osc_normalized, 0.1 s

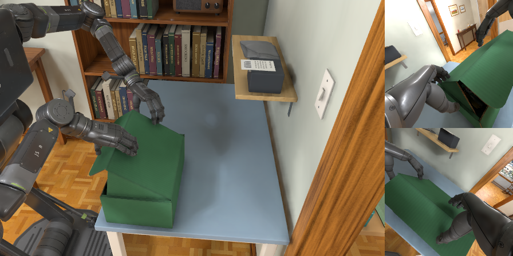R 380 -52 990, 6 21 -98, 97 22 11, 93, tips 15 -7 124, 21 100 125, 4 102 125, -13 102 122, -27 100 105. L 430 155 948, 13 -42 -90, -82 47 -34, 71, tips 15 -4 125, 21 -90 125, 4 -90 125, -13 -90 122, -28 -91 109. Base. Camera 653 -725 1623, -5 78 -62, 100 8 1

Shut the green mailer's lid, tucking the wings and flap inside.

[0.003, 0.021, -0.010, 0.000, 0.000, 0.000, -0.92, 0.000, 0.000, 0.000, 0.000, 0.000, 0.000, 0.000, 0.000, 0.000, 0.000, 0.000, 0.000, 0.000, 0.000, 0.000, 0.000, 0.000, 0.000, 0.000, 0.000, 0.000, -0.44, 0.000, 0.000, 0.000, 0.000, 0.000, 0.000, 0.000, 0.000, 0.000, 0.000, 0.000, 0.000, 0.000, 0.000, 0.000, 0.000, 0.000, 0.000]
